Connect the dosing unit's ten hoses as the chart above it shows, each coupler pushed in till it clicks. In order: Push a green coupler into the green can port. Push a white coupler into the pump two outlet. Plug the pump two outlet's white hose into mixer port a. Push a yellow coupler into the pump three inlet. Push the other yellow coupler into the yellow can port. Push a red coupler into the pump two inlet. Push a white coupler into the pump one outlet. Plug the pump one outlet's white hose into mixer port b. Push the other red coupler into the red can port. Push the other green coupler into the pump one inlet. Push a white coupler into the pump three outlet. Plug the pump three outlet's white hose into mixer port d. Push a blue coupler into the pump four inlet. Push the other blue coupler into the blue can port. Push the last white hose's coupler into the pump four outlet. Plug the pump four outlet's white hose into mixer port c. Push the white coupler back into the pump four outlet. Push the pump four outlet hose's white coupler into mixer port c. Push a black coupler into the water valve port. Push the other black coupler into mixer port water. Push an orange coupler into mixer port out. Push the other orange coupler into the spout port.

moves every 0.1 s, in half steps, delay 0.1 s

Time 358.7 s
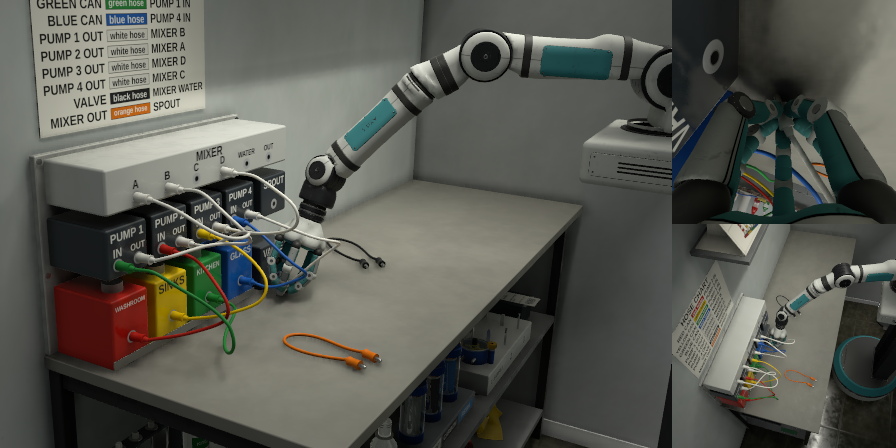C517 R480656639468591474547492412018t500485645i513495647m511513646r488514646l487496646e578533645

R533470502499496502500t500513492i474509481m484482485r516480484l525509482
R549456501499492508500i473509480m483483485r516481484l526508481
R559448500502488511500t500510494m482483484r517481484
R566440499508486514500i473510479r517481483l527508480
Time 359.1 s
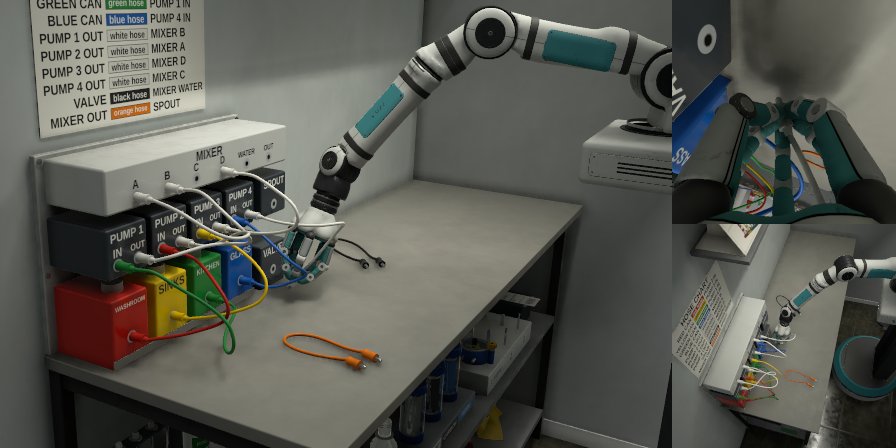C517 R487649639465590473551494414013t500488643i512496646m511511645r489513645l487496646e579522646

R568434495513486517500t500511493i471510477m481482483r518480482l528509478
R558420481521484518500t500512493m480482482
R545408465527482518500t500514491i472509479m483480482r517479482l527508480
R523402449527484518500
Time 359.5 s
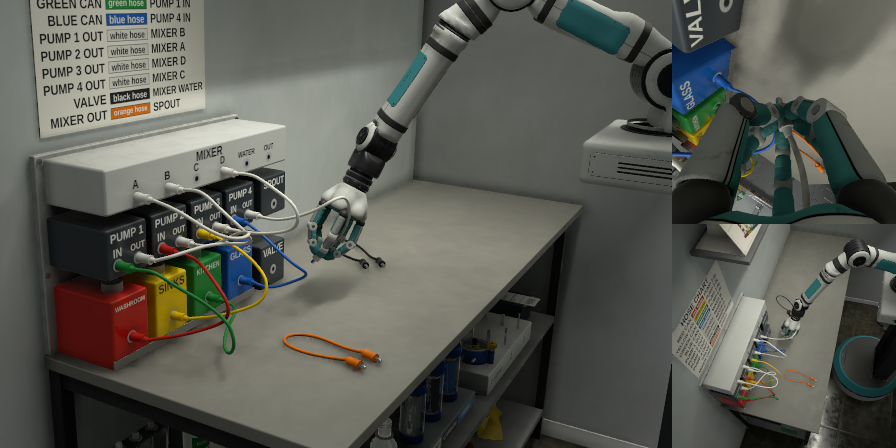C517 R500633636456588480560512421013t500488643i511496646m510511645r489513645l487496646e587499643

R506408443526488516500
R498436459517492511500
R499466478508496507500
R498478489504498506500
